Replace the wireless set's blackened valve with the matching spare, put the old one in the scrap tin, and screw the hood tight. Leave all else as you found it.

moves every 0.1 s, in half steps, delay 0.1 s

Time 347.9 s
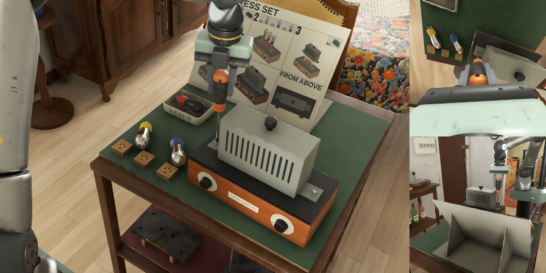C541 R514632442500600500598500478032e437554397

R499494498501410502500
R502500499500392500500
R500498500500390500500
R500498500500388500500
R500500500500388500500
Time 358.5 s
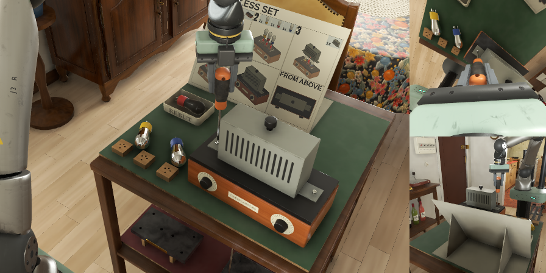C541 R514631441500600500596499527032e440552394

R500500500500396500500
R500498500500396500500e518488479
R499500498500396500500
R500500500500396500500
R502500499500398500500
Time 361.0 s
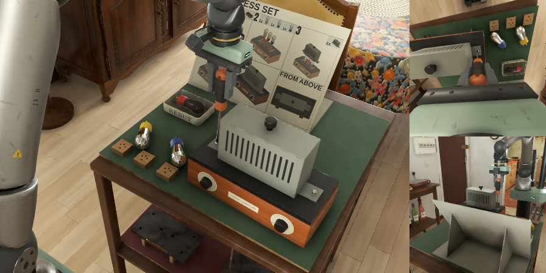C541 R514633441500600500422500562032e451546383

R498478494500490500500
R488460474500476500500
R478458447501464502500
R481474422500444500500
R494490404500428500500
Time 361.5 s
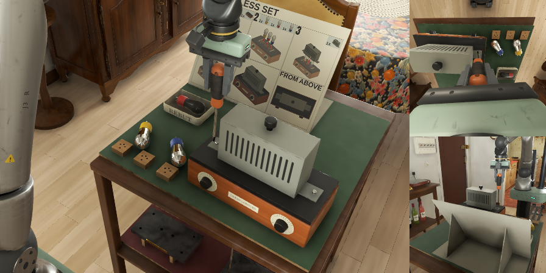C541 R511626430501600500407500536032e448540371

R532498409500426500500
R569498423498428501500
R588500430498430501500
R592500432500430500500e538512504
R592500432499430498500
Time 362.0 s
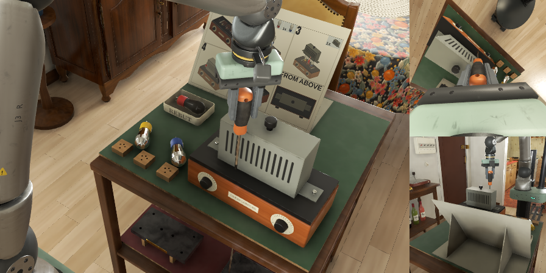C541 R529625408499600501405500468032e455539364

R591500435499432498500
R593500438500430500500
R596500450502426499500
R594500492501426497500
R589498528499428498500
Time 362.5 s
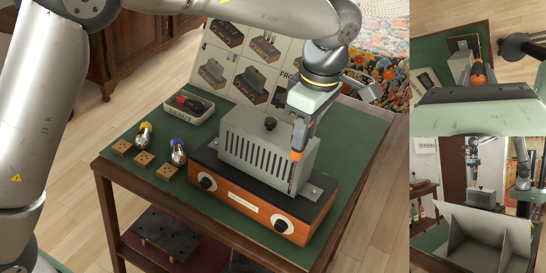C541 R555625396500600500447500415032e472546365

R568500544500442500500
R546500539502462499500
R521498522501480497500
hold
R500498500
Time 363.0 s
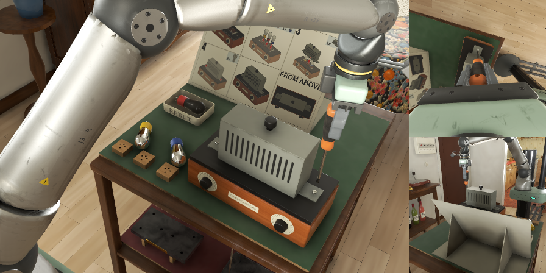C541 R566625403500600500477500403032e483554369

hold
R500500500
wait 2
R500514500501500502500
R500526500
R500530500
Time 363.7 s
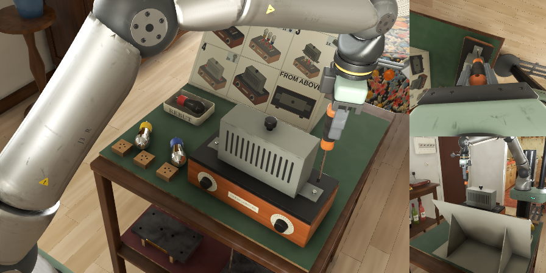C541 R566627403500600500477500403032e483554369

R501526502
R500522500
R500516500
hold
R501510502
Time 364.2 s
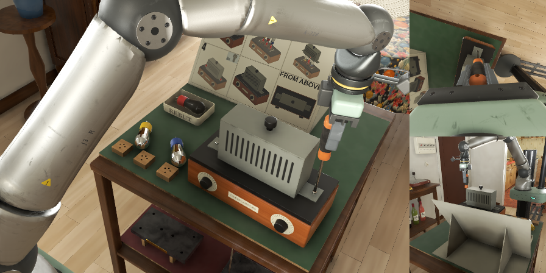C541 R566632403500600500477500403032e484555370

hold
hold
R501508502
R501506502500506500500
R500506500500546500500
R500506500500590500500e490504525
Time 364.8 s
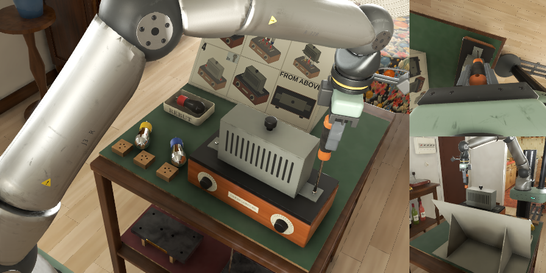C541 R566632403500600500470500404032e484555370

R500506500500610500500
R499506503498612501500
R500506500498612501500
R500508500498614501500
R500508500500614500500
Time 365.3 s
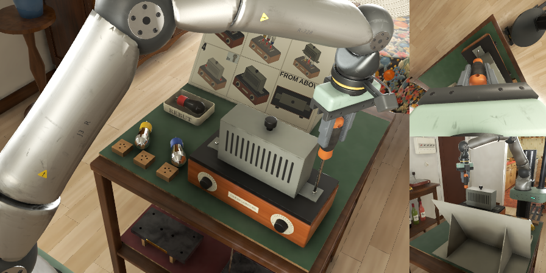C541 R566632403500600500406500466032e482556376

R500506500500612500500e489510528
R498506501500612500500
R498506501498612501500
R498506501498612501500
R498506501498614501500e492516529
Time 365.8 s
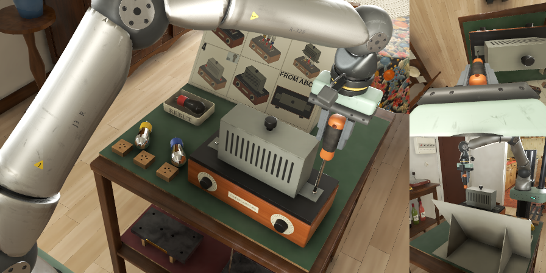C541 R566633403500600500433500574032e479559384

R498506501500614500500
R498506501500612500500
R498506501500612500500e493520530
R498506501498612501500
R499506503498612501500
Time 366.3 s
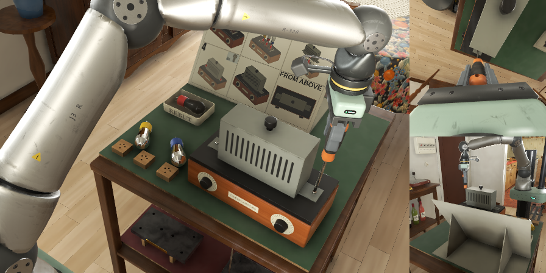C541 R566633403500600500534500594032e476564391

R500506500501612502500
R500506500500614500500e496524531
R499506503498614501500
R499506503498612501500
R498506501500612500500
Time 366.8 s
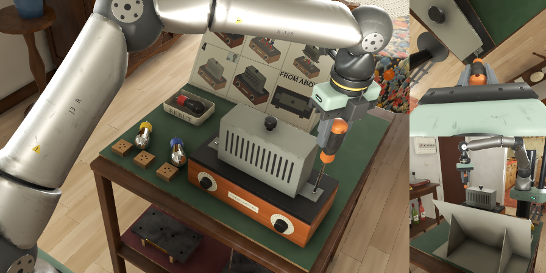C541 R566633403500600500599500515032e476569398

R498506501500612500500e498530527
R499506503498604501500
R499506503498564501500
R500506500500524500500
hold
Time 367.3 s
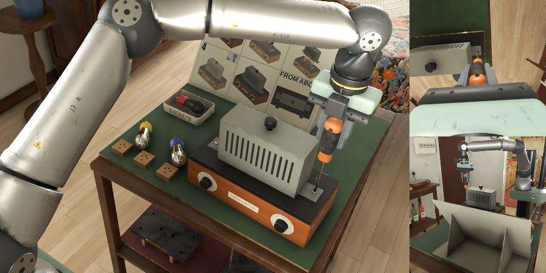C541 R566633403500600500579500438032e475574402

hold
hold
R501494502
R501484502500492500500
R500484500500452500500
R499494498500408500500
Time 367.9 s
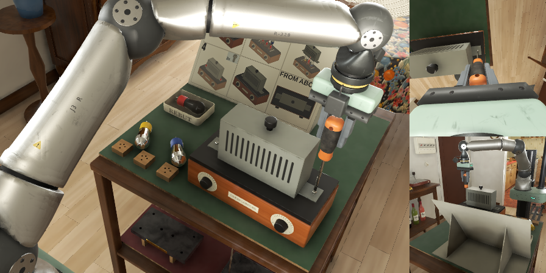C541 R566631403500600500583500444032e475572401

R499498498500392500500e500478481
R498498501501390502500
R500500500501388502500
R501500497502388499500e502478477
R499500498502388499500
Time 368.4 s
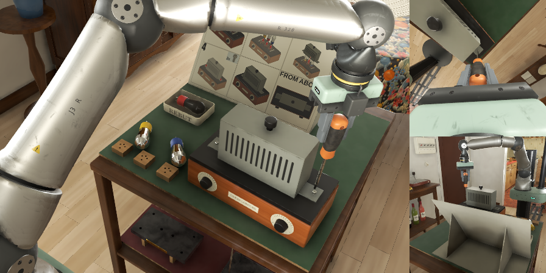C541 R566630403499600500594501533032e476567395

R500498500500388500500
R502498499500388500500
R500500500500388500500e505484478
R500500500500388500500
R500500500500388500500
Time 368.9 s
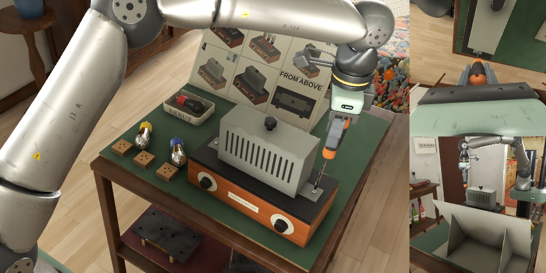C541 R566631403500600500504500600032e477561387

R500498500500388500500
R500498500500388500500e508490479
R502500499500388500500
R500500500500388500500
R500498500500388500500
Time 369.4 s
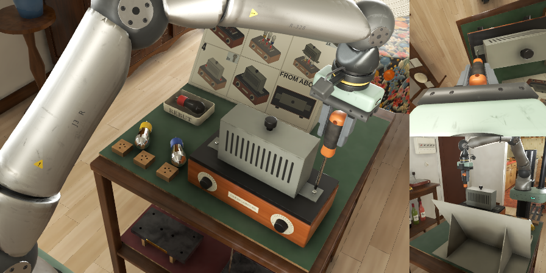C541 R566631403500600500420500560032e479558382

R500500500500388500500
R500500500501388502500e509494480
R500500500503388501500
R501502502502388499500
R501506502500396500500
